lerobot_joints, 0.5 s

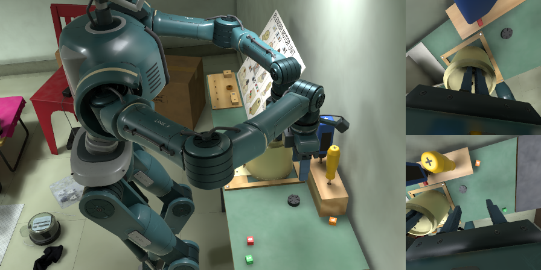R joints 102 55 -103 101 -84 85 -134, 468 -277 983, 0 0 -100, -2 -100 0, 58. L joints 81 -6 -83 67 78 -94 28, 464 -97 941, 0 1 -100, -69 -73 0, 8. Torso joints 405. Base. Camera 217 -1039 1734, 2 78 -63, 99 -8 -7
{"right_j1.pos": 101.6, "right_j2.pos": 55.2, "right_j3.pos": -103.4, "right_j4.pos": 100.6, "right_j5.pos": -84.3, "right_j6.pos": 84.9, "right_j7.pos": -134.4, "right_grip.pos": 52, "left_j1.pos": 80.7, "left_j2.pos": -5.7, "left_j3.pos": -82.9, "left_j4.pos": 66.9, "left_j5.pos": 78.4, "left_j6.pos": -94.3, "left_j7.pos": 28.4, "left_grip.pos": 7, "t1.pos": 405.3, "forward.pos": 0.0, "left.pos": 0.0, "turn_left.pos": 0.0}

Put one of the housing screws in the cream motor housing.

{"right_j1.pos": 101.6, "right_j2.pos": 55.3, "right_j3.pos": -103.4, "right_j4.pos": 100.6, "right_j5.pos": -84.2, "right_j6.pos": 84.9, "right_j7.pos": -134.5, "right_grip.pos": 52, "left_j1.pos": 80.3, "left_j2.pos": -5.4, "left_j3.pos": -82.8, "left_j4.pos": 68.2, "left_j5.pos": 77.9, "left_j6.pos": -94.0, "left_j7.pos": 30.4, "left_grip.pos": 0, "t1.pos": 405.1, "forward.pos": 0.0, "left.pos": -0.2, "turn_left.pos": 0.0}
